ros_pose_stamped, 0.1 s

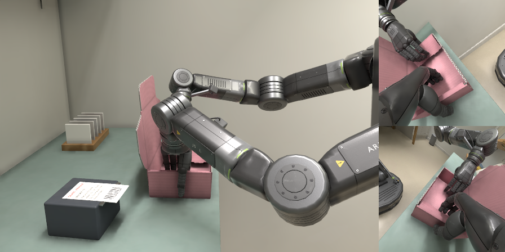R 572 -166 844, -7 1 -100, -9 100 2, 37, tips 16 20 124, 21 70 124, 4 74 125, -12 74 122, -28 76 109. L 555 15 822, 0 11 -99, -9 99 11, 74, tips 15 -2 125, 21 -90 125, 4 -93 125, -12 -93 122, -28 -94 107. Base. Camera 417 780 1200, 15 -95 -28, -99 -15 -1
right_pose: {position: {x: 0.5719, y: -0.1662, z: 0.8444}, orientation: {x: 0.044, y: -0.998, z: -0.007, w: 0.032}}
right_gripper: {position: 0.0366}
right_thumb: {thumb_x: 0.0161, thumb_y: 0.0201, thumb_z: 0.1237}
right_index: {index_x: 0.0208, index_y: 0.0698, index_z: 0.1244}
right_middle: {middle_x: 0.0043, middle_y: 0.0736, middle_z: 0.1248}
right_ring: {ring_x: -0.0123, ring_y: 0.0743, ring_z: 0.1217}
right_little: {little_x: -0.0275, little_y: 0.0762, little_z: 0.1092}
left_pose: {position: {x: 0.5547, y: 0.0148, z: 0.8222}, orientation: {x: -0.046, y: 0.997, z: 0.057, w: 0.003}}
left_gripper: {position: 0.0742}
left_thumb: {thumb_x: 0.0150, thumb_y: -0.0020, thumb_z: 0.1246}
left_index: {index_x: 0.0207, index_y: -0.0900, index_z: 0.1255}
left_middle: {middle_x: 0.0039, middle_y: -0.0926, middle_z: 0.1251}
left_ring: {ring_x: -0.0124, ring_y: -0.0925, ring_z: 0.1220}
left_little: {little_x: -0.0276, little_y: -0.0940, little_z: 0.1073}
base: {forward: 0.0000, left: 0.0000, turn_left: 0.000}

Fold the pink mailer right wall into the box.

right_pose: {position: {x: 0.5750, y: -0.1668, z: 0.8375}, orientation: {x: 0.043, y: -0.998, z: 0.014, w: 0.038}}
right_gripper: {position: 0.0377}
right_thumb: {thumb_x: 0.0160, thumb_y: 0.0198, thumb_z: 0.1238}
right_index: {index_x: 0.0208, index_y: 0.0727, index_z: 0.1253}
right_middle: {middle_x: 0.0043, middle_y: 0.0716, middle_z: 0.1258}
right_ring: {ring_x: -0.0123, ring_y: 0.0712, ring_z: 0.1217}
right_little: {little_x: -0.0276, little_y: 0.0731, little_z: 0.1092}
left_pose: {position: {x: 0.5528, y: 0.0153, z: 0.8099}, orientation: {x: -0.045, y: 0.996, z: 0.075, w: -0.004}}
left_gripper: {position: 0.0827}
left_thumb: {thumb_x: 0.0158, thumb_y: -0.0030, thumb_z: 0.1253}
left_index: {index_x: 0.0212, index_y: -0.0938, index_z: 0.1254}
left_middle: {middle_x: 0.0037, middle_y: -0.1068, middle_z: 0.1260}
left_ring: {ring_x: -0.0124, ring_y: -0.0927, ring_z: 0.1220}
left_little: {little_x: -0.0275, little_y: -0.0945, little_z: 0.1075}
